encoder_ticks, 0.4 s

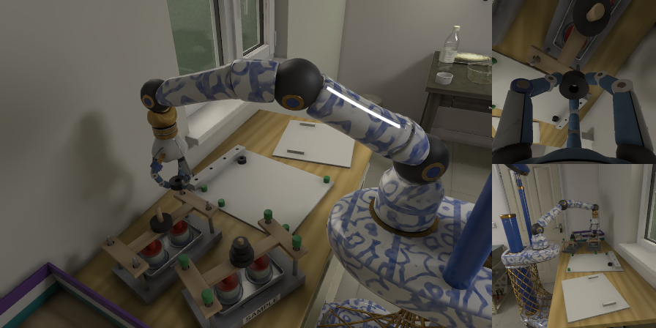R joints -34 51 -31 60 24 75 16, 621 185 205, -1 -1 -100, 99 -17 0, 39, tips 0 -27 146, 23 13 146, -25 15 146. Torso joints 593. Base. Camera 102 694 744, 41 -71 -58, -88 -47 -5
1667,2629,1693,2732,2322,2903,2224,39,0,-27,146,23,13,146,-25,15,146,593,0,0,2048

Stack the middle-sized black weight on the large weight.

1629,2699,1712,2547,2323,3007,2354,24,0,-15,141,8,6,140,-10,5,140,593,0,0,2048
